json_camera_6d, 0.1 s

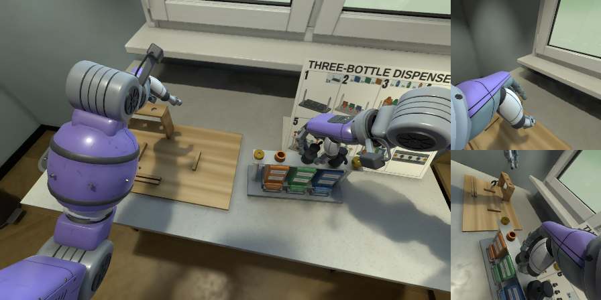R 201 9 493, 0 58 81, -57 -67 48, 24, tips 14 26 124, 24 64 125, 6 66 125, -10 43 55. L -133 -132 498, 47 11 88, 67 60 -43, 27, tips 15 -18 124, 15 -76 126, 7 -44 74, -10 -40 66. Base. Head 3 54. Camera 572, 0 -58 -81
{"right": {"position": [0.201, 0.009, 0.493], "rotation": [-0.819, 0.465, -0.337, -0.574, -0.666, 0.477], "gripper": 0.024, "thumb": [0.014, 0.026, 0.124], "index": [0.024, 0.064, 0.125], "middle": [0.006, 0.066, 0.125], "ring": [-0.010, 0.043, 0.055]}, "left": {"position": [-0.133, -0.132, 0.498], "rotation": [0.578, -0.790, -0.207, 0.669, 0.603, -0.433], "gripper": 0.027, "thumb": [0.015, -0.018, 0.124], "index": [0.015, -0.076, 0.126], "middle": [0.007, -0.044, 0.074], "ring": [-0.010, -0.040, 0.066]}, "base": [0.000, 0.000, 0.000], "head": [0.051, 0.948]}

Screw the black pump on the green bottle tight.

{"right": {"position": [0.202, 0.011, 0.495], "rotation": [-0.971, 0.194, -0.141, -0.240, -0.790, 0.565], "gripper": 0.009, "thumb": [0.016, 0.041, 0.120], "index": [0.023, 0.058, 0.123], "middle": [0.006, 0.057, 0.122], "ring": [-0.010, 0.043, 0.056]}, "left": {"position": [-0.133, -0.132, 0.498], "rotation": [0.578, -0.789, -0.206, 0.669, 0.603, -0.433], "gripper": 0.027, "thumb": [0.015, -0.018, 0.124], "index": [0.015, -0.076, 0.126], "middle": [0.007, -0.044, 0.073], "ring": [-0.010, -0.040, 0.066]}, "base": [0.000, 0.000, 0.000], "head": [0.049, 0.946]}
